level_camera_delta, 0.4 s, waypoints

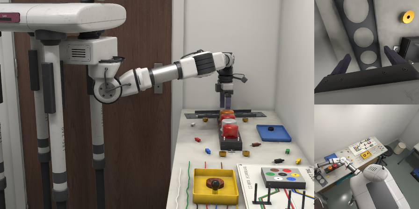R 312 491 1937, 1 100 -1, 8 -1 -100, 98. Base. Camera 1389, 0 24 97, 100 0 0

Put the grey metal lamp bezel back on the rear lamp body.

R500521500500501500500
